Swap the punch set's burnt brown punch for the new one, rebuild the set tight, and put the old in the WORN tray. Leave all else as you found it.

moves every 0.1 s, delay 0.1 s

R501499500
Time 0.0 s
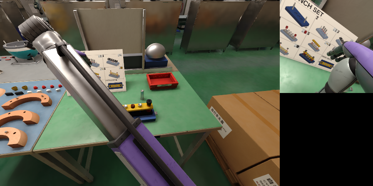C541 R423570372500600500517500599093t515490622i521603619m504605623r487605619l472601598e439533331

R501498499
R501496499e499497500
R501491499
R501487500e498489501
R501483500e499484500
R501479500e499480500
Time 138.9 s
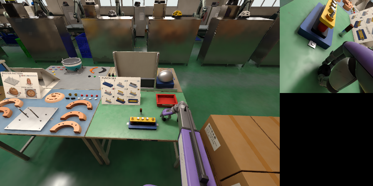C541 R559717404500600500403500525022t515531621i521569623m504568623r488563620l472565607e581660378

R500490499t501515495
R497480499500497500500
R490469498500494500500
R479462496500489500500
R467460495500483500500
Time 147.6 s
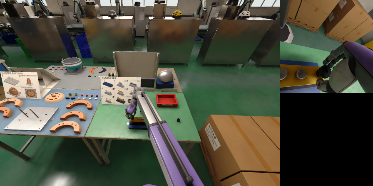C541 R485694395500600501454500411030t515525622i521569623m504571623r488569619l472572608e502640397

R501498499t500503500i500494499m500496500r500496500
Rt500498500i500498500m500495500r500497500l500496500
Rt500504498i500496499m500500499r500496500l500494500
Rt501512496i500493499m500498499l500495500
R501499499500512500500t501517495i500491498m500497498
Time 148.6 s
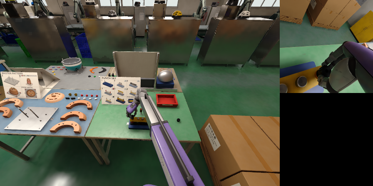C541 R485694395501600499410501456021t516529621i521565623m504566622r488560619l472562608e513640386

R499499499501564501500t501516495
R500499499501564500500
R500499500501563500500
R500499500501563500500
R500499500501561500500
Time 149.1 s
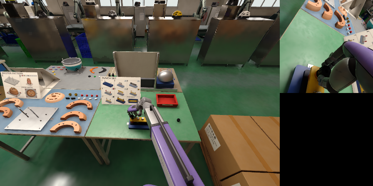C541 R484694395500600498417501556021t515529621i521564623m504566623r488560619l472562608e516640359

R500499500502558500500
R501500500502556499500
R501500500501556499500
R501500501500557499500
R501500501500559498500i500489497m500494497
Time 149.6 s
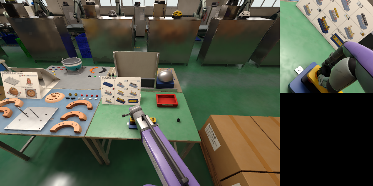C541 R484694395498600499488501599021t515530621i521565623m504567623r488560619l472562608e504639346

R502500501500562498500
R502500501500563498500
R502499501500564498500
R502499500499564498500
R503499500499565498500
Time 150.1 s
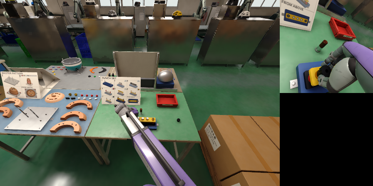C541 R484694396498600501577501563021t515530621i522564623m504566622r488560619l472562608e482640352

R503499499499564498500
R503499499498561498500t501511497i499493499m500496499
R502499499498550499500t500503499i500498500m500499500
R502499499498533499500t499500500i500501500m500501500
R501499498498502499500t500499500r500501500l500501500
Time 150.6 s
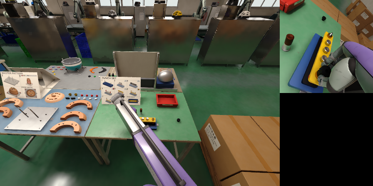C541 R485694396500600501597501474022t515529622i522565623m504567623r488560619l472562608e470640376

R500499498499473499500i500501500m500501500r500502500l500502500
R500499498500452500500t501500500i500501500m500501500
R500499498500442500500t500497500i500503500m500504500r500504500l500504500
R500498498500436500500t499493499i500508499m500507500r500509500l500510500
R500498498500435499500t499492499i499509499r500512500l500512500
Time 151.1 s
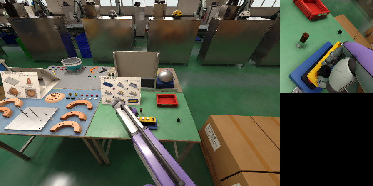C541 R484694396499600500596501529029t515526622i522568623m504570622r488564619l472566608e472640366

R500498498501435500500t500495500i499506500r500510500
R500499498501436500500l500505500
R501498498501436500500t500500501
R501498498501437500500
R502498498501438501500
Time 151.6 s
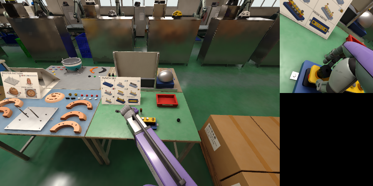C541 R484694395500600499522501597041t515519622i521576623m504575622r488575619l472577607e491640347

R502498498501441501500
R503498499501442501500
R502499500501442501500
R502499500501440501500
R502499500500438502500
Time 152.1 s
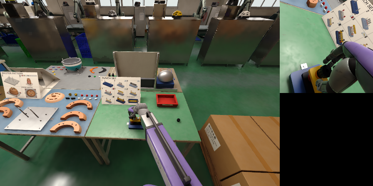C541 R484694395501600500426501567041t515520622i521576623m504575622r488576619l472577607e514640355

R502498500500436502500
R502498500499436501500
R502498500499435501500
R502498500499435501500
R503499501499435501500
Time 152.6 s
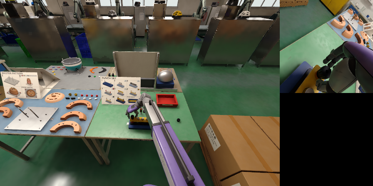C541 R484694395500600501405500470041t515520622i521576623m504575622r488576619l472577607e516640382

R502499501499436500500t500501500i500499500r500499500l500499500
R501499501499442500500t500505500i500496500m500497500r500496500l500495500
R501498500499451499500t500508500i500492500m500493500r500492500l500492500
R501498500499468499500t500511500i500490500m500490501r500490500l500492500
Rt500505500i500494500m500491500r500495500l500493500
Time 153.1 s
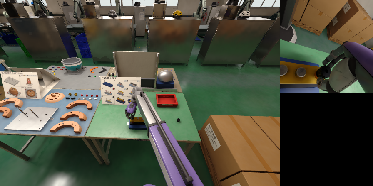C541 R485694395500600500456500410030t515525622i521570623m504570623r488570619l472571607e503641397

Rt500499500i500494500m500496500r500495500
R501499499500499500500t500505498i500496499m500499499r500495500l500495500
Rt501513496i499494499m500498499
Rt502519494i499491498m500496498
R500498499500506500500t501513496i499494498
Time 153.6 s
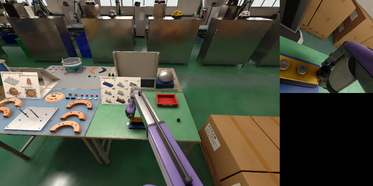C541 R485694395500600500463500407022t515529622i521565623m504567623r488561619l472563607e499641398

R500499499500523500500i500493498
R500499498500542500500
R500498498500555500500
R500498498501561501500t500513496i499492499
R499499498501563501500t501516495i499491498m500495498
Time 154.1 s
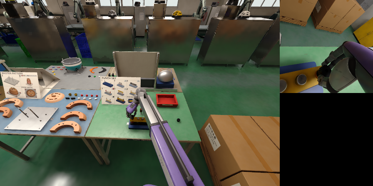C541 R485694395501600499420500440022t516529622i522565623m504567623r488561619l472563607e509641392

R499499498501563501500t501517494i499490498m501494498
R499499499501563500500
R500499499501563500500
R500499499501563500500
R500499500501562500500
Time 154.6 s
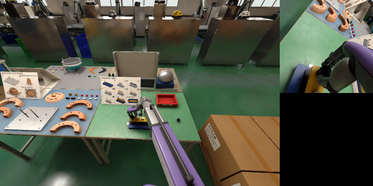C541 R484694395501600499408501539021t515529622i521565623m504567623r488561619l472563607e517640367

R500499500502560500500
R500499500502557500500
R500499500502556499500
R500499500501556499500
R501499501501559498500
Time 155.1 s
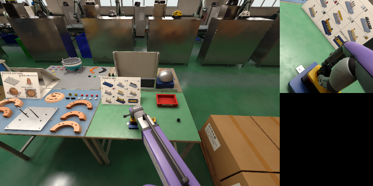C541 R484694395499600499480501598021t515530621i521565623m505567623r488561619l472563607e506640347

R501499501500562498500
R502499501500563498500
R502499501500564498500
R502499500500564498500
R502499500500564498500
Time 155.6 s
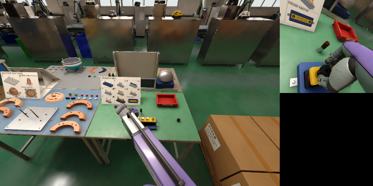C541 R484694396498600500572501569021t515530621i522565623m505567623r488561619l472563607e483640351

R503499500499563499500
R503499499499564499500t501514495i499491498m500494498
R502499499498555499500t500506498i500496499m500497499
R502499499498542499500t500501500i500501500m500501500
R501499499499515499500t499500500r500501500l500501500
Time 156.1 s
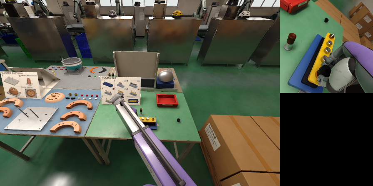C541 R485694396500600501596500473023t515529622i522566623m504567623r488561619l472563607e470641378

R501499499499484500500t500499500i500501500m500501500
R500499498499458500500i500501500m500501500r500502500l500502500
R500499498500444500500t500499500i500502500m500502500r500503500l500503500
R500498498501437500500t500495500i500506500m500506500r500507500l500507500
R500498498501436500500t499492500i500508500m500507500r500512500l500509500
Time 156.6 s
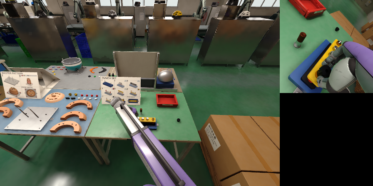C541 R484694396500600500598500521028t516526622i522568623m504570623r488564619l472565607e471641368

R500498498501435500500i499506500m500505500l501507500
R500499498501436500500t500497500m500502500l501504500
R500498498501435500500l500503500
R500498498501436501500r500501500l499503500
R501498498501438501500l499503500
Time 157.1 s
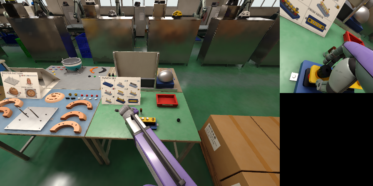C541 R484694395500600498530501595040t515520622i521575623m504575623r488575620l473575608e489640347

R502498499502442501500l500502500
R502498499502443501500
R503498500501443501500
R503498500501442501500
R502498500500439502500
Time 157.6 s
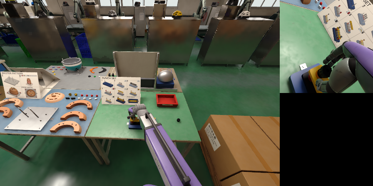C541 R484694395501600499440501580040t515520622i521575623m504575623r488575620l472577607e510640350

R502498500500437502500
R502498500500436501500
R502498500500435501500
R502499500499436501500
R502499501499436501500
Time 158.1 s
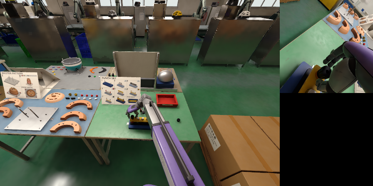C541 R484694394501600500400501490040t515520622i521575623m504575623r488575620l472577607e517640373

R502499501499436500500
R502498501499438500500t500503500i500496500m500498500r500497500l500497500
R501498501499447500500t500506500i500492500m500494500r500494500l500494501
R501498501499460500500t500509500m500491500r500491500l500491500
R501499500499476500500t500510500i500493500m500489500r500495500l500493500
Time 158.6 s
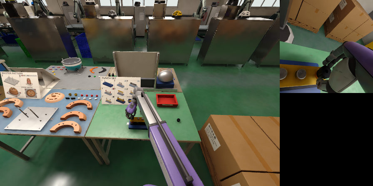C541 R485694395500600500451500413032t515524622i521570623m504572623r488571620l472573608e504641396

Rt500504500i500494500m500495500r500495500
Rt500500499i500497500m499500500r500495500l500496500
Rt500508497i500495499m500498499r500494500l500495500
R500499499501501500500t501514495i500493498m500497498
R500499499501514500500t501511497i500494499
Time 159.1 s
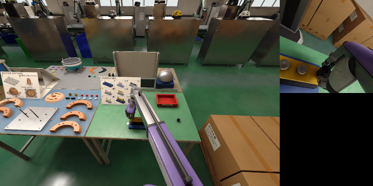C541 R485694395500600499463499407024t515528622i521565623m504567623r488562620l472564608e499641399

R500499499501533500500t501512497i500494499m500497499
R500499498500550500500i499493499
R500499498500559500500t501513496i499492498m500496499r500499500l500499500
R499499498500562501500t501514496i499490498m500495499
R500499498501563501500t501516495
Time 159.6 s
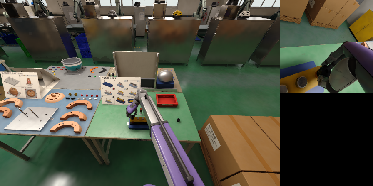C541 R485694395501600499414501449022t516529622i521565623m504566623r488561620l472562608e510641390

R500499499501564501500t501517494i499490497m501494498
R500499499501564500500i499490498
R500499499501563500500
R500499499501563500500
R500499500502562500500
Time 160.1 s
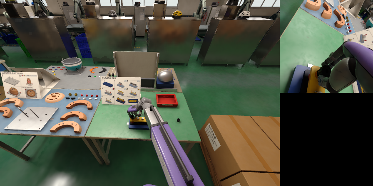C541 R484694395500600498413501549022t515529621i521565623m504566623r488560620l472562608e517640364

R500499500502558500500
R500499500501556499500
R500499500501556499500
R501499500501557499500
R501499500501560499500
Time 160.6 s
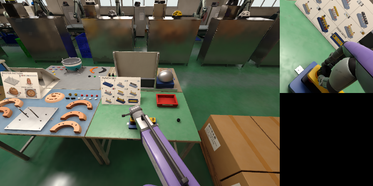C541 R484694395499600499490501599022t515529621i521565623m504567623r488560620l472562608e503640346

R502499500500562498500
R502499500500563498500t503516495
R502499500500563498500
R502499500500564498500
R502499499499564498500
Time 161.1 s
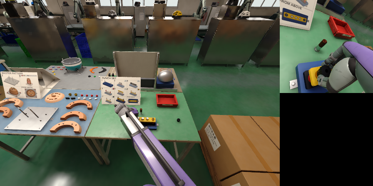C541 R484694396498600501579501562021t516529621i522565623m504566623r488560620l472562608e481640352

R502499499499565499500
R502499499499560499500t501511497i499493499m500496499
R501499499499548499500t500503500i500498500m500499500
R501499499498530499500t499500500i500501500m500501500
R500499499499499500500t500499500r500501500l500501500
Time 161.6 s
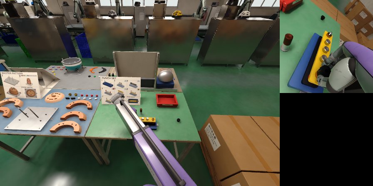C541 R485694396500600501596500473023t516528622i522565623m504567623r488560620l472562608e470641376

R500499499499471500500i500501500m500501500r500502500l500502500
R500499498500450500500t500499500i500501500m500501500
R500499499500440500500t500497500i500503500m500504500r500504500l500504500
R500499498500436500500t499492500i500509500m500507500r500510500l500508500
R500498498501435500500t499492500i499508500r500512500l501510500
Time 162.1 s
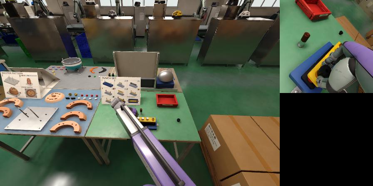C541 R484695396500600499595501531029t516525622i522569624m504570623r488564620l472565608e472641365

R500498498501435500500t499495500r500510500
R500497498501435500500t500499500l500505500
R500498498501436501500i500500499l499504500
R501498498501436501500t500501500
R502498498502440501500
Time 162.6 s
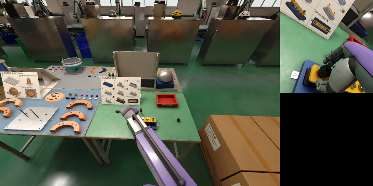C541 R484695395500600498510502599040t515520622i521575623m504575623r488575620l472577607e496640346

R502497499502443501500
R502498499501443501500
R502498500501442502500
R503498500501440502500
R503498500501439502500
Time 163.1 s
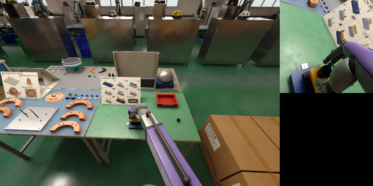C541 R484695395501600499433501574040t515520622i521575623m504575623r488576620l472577607e511640352

R502498500500436501500
R502498500500435501500
R502498501499435501500
R502498501499436501500
R502498501499436500500
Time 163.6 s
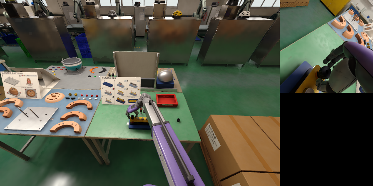C541 R484694394500600500405500469040t515520622i521575623m504575623r488576620l472577607e515641382

R502499501500437500500t500501500i500501500m500499500r500499500l500499500
R502499501499443500500t500504500i500498500m500495500r500495500l500495500
R502499501499452500500t500508500i500494500m500492500r500492500l500492500
R501498500499469500500t500510500i500490500m500490500r500490500l500491500
R501498500500484500500t500504500i500490500m500494500r500494500l500493500
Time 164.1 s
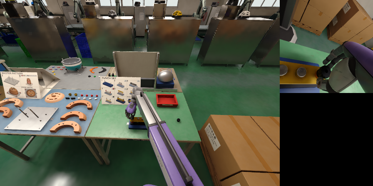C541 R485694395500600500456500410030t515525622i521571623m504569623r488570620l472571607e503641397

Rt500500499i500497500m500499499r500496500
R500499499500499499500t500507498i500501500m500498499
Rt501513496i500499499m500497498
Rt501511497
R501499499500506500500t500508498i500497499m500496499r500498500l500498500
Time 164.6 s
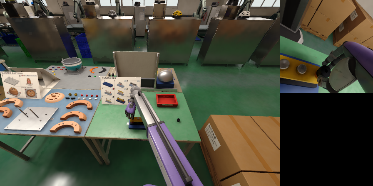C541 R485694395500600500463500407023t516529621i521568623m504566623r488564620l472566607e499641398

R501499498500523500500t500509497i500496499m500495499
R501499498500542500500t500511497i499495499
R500499497501555501500t502513496i499495499
R500499497501561501500t503515495i499494499m501495498
R500499497501563501500t503517495i500493499
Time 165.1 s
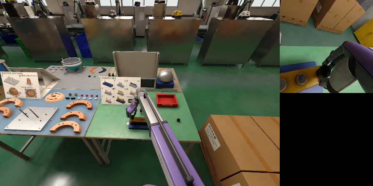C541 R485694395501600500420501440022t514529621i521567622m504565623r488562620l472564607e509641392

R499499498500563501500t503517494
R499499498500564501500
R499499498501564500500
R499499498501564500500
R499499498502563500500
